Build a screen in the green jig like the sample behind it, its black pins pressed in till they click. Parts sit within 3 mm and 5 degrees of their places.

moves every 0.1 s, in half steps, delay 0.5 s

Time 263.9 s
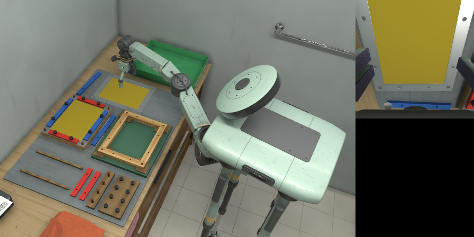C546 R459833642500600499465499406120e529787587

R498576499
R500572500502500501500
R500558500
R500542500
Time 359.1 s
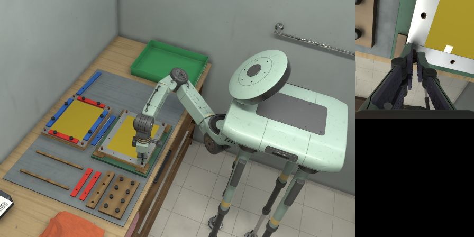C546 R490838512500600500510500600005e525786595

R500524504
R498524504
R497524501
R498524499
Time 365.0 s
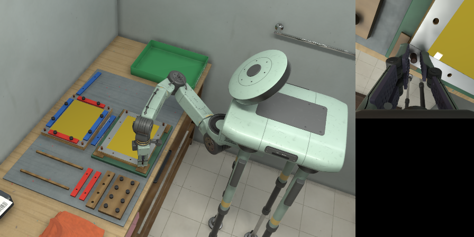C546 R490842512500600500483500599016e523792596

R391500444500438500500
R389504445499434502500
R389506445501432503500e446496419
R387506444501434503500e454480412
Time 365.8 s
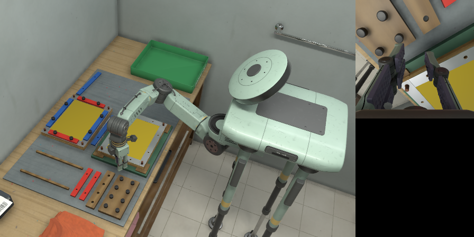C546 R463832499501600500437501577031e504791576

R484502492501494503500
R497500501
hold
R500504500
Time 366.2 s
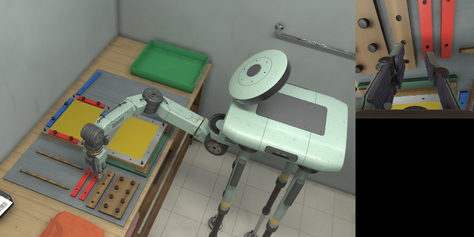C546 R440833487502600500410502543031e494790557

R500520500499500502500
R500540500
R499550502
R500552500
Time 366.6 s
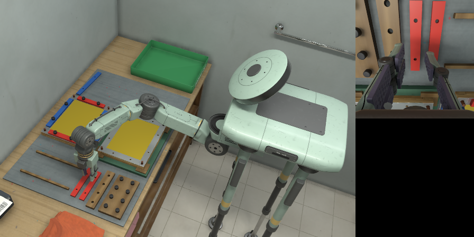C546 R434833484501600500406501535031e492790550

R500550500e500518509
R500550500
R500542500
R500536500
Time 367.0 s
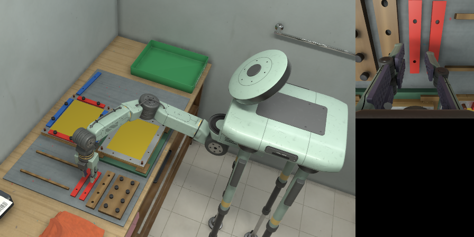C546 R434837484500600500406500535031e492793552

R500520500
R500506500
hold
R500500500500500500481
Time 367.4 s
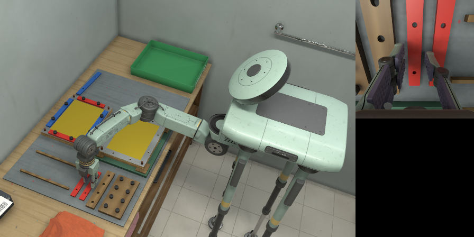C546 R434848484500600500406500535031e491797553

hold
hold
hold
hold
hold
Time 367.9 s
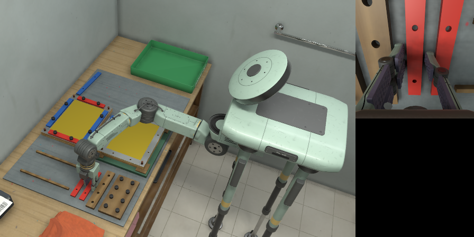C546 R434853484500600500406500535031e491800554

hold
hold
R500470500
R501440503500502500500
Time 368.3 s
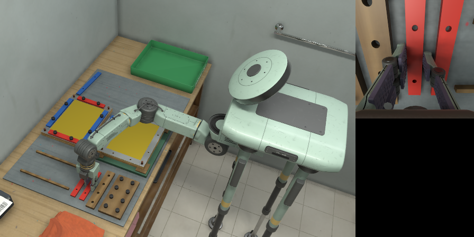C546 R434853484500600500406500535024e491800554

R510420512500514500500e511456506
R521422525500528500500e516452520
R530440537500544500500e523462537
R539466546500558500500e526474550
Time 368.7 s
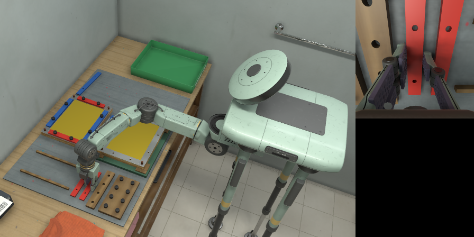C546 R434853484500600500406500535023e491800554

R541486547500564500500e528484554
R538494543501564498500e528488549
R538500543501564498500e529488547
R536500542499564497500e530486546
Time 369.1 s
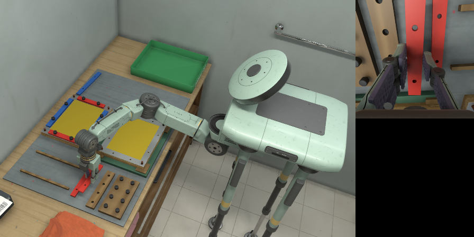C546 R436838487499600500410500544023e493792555

R536500542498564499500e533486545
R536500544500566500500e536486544
R538500543501564498500e536486542
R541500547501564498500e542484545
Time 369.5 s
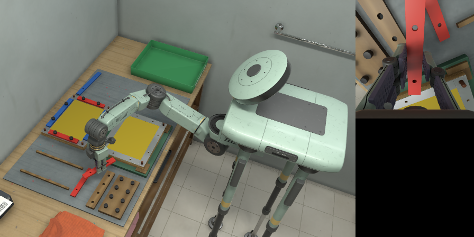C546 R444833496499600500439499579023e499788567

R545502551500562500500e548482546
R546506554498560499500e555486550
R541518547499540497500
R528530533501516498500
